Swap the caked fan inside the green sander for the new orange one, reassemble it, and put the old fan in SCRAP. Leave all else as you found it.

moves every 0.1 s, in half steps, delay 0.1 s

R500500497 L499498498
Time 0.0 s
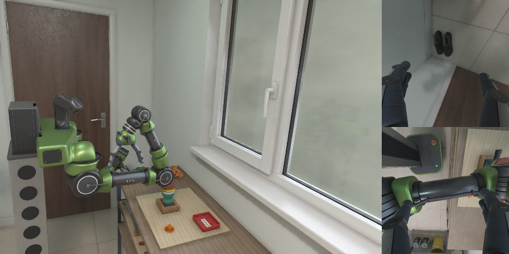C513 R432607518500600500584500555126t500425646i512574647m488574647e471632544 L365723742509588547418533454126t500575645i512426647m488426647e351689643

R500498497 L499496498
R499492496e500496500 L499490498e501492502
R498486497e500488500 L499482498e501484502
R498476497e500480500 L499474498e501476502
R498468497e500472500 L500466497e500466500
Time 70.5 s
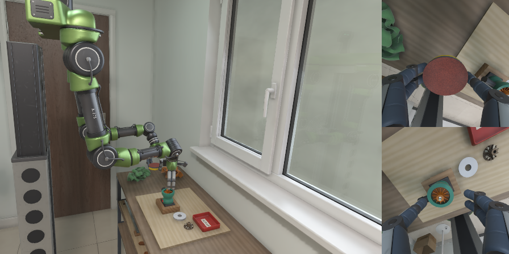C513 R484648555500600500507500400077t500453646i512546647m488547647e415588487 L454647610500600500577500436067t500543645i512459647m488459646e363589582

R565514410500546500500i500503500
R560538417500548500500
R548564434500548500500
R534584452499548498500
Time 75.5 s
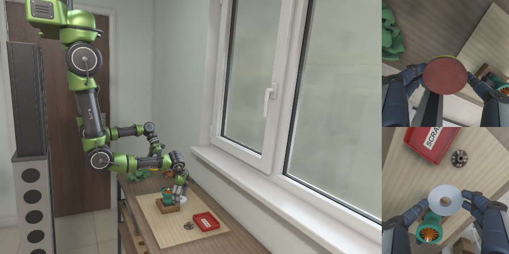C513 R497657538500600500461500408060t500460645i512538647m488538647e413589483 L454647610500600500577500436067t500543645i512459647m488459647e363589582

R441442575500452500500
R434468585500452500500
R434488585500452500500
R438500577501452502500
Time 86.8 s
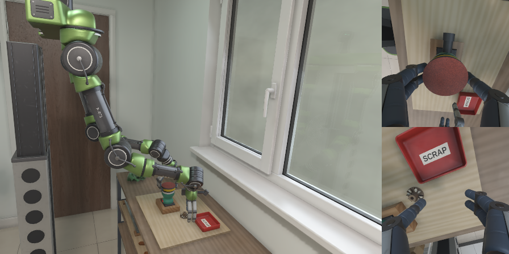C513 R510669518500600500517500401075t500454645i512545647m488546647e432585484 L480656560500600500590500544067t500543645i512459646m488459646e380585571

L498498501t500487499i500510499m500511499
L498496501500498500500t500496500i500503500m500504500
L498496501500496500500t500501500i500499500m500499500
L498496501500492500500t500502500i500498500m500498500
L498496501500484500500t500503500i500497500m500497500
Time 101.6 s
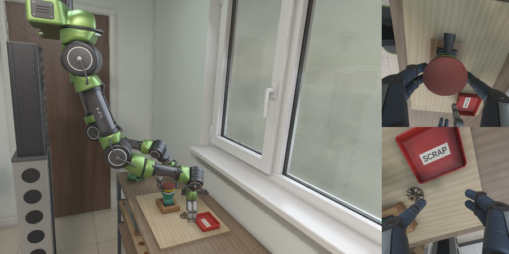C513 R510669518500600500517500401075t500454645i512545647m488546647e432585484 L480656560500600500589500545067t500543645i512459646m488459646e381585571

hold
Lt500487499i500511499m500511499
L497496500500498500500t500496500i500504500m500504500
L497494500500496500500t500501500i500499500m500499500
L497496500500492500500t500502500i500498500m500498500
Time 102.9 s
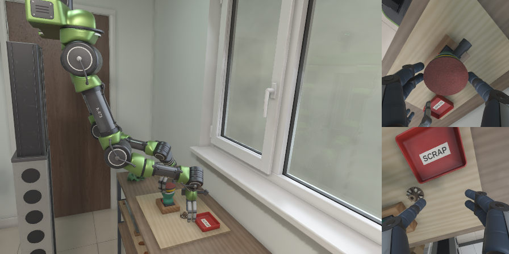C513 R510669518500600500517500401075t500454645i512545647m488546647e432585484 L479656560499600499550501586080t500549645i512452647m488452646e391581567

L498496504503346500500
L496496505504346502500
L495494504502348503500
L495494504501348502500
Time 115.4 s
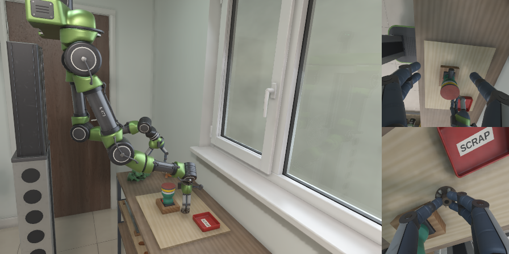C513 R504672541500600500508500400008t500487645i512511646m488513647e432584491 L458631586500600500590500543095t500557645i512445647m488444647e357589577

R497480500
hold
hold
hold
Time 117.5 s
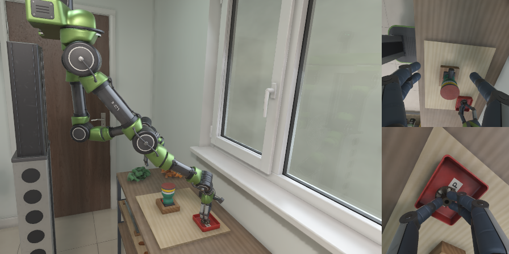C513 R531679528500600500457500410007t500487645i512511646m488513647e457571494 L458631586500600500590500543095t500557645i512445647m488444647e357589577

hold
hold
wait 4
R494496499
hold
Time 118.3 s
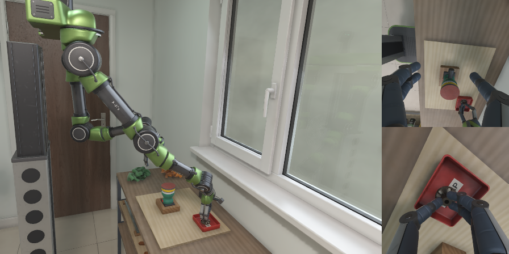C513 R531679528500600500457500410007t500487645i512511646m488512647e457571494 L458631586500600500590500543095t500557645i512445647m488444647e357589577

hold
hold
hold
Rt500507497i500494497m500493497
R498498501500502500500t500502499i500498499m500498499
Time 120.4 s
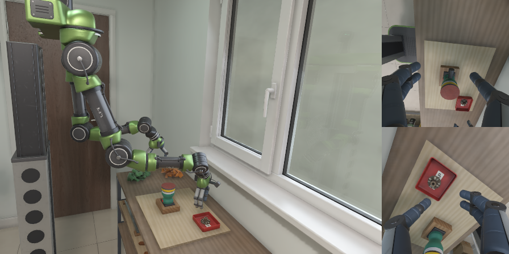C513 R524654520501600500457500410055t500463645i512535647m488536647e433584485 L458631586500600500590500543095t500557645i512445647m488444647e357589577

hold
hold
hold
hold
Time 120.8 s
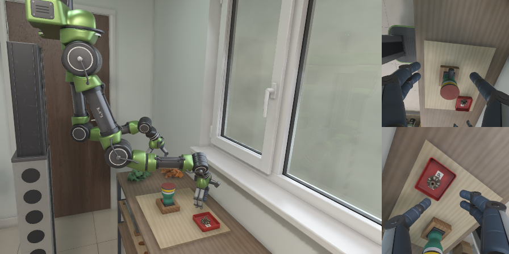C513 R524654520500600500457500410055t500463645i512535647m488536647e433584485 L458631586500600500590500543095t500557645i512445647m488444647e357589577

hold
hold
hold
hold
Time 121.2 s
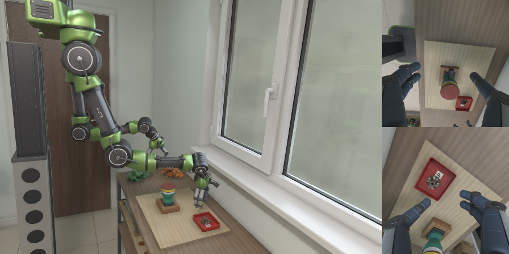C513 R524654520500600500457500410055t500463645i512535647m488536647e433584485 L458631586500600500590500543095t500557645i512445647m488444647e357589577

hold
hold
hold
hold
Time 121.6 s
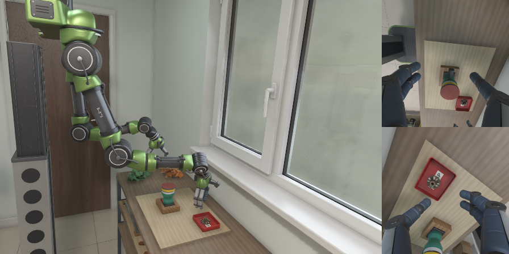C513 R524654520500600500457500410055t500463645i512535647m488536647e433584485 L458631586500600500590500543095t500557645i512445647m488444647e357589577

done
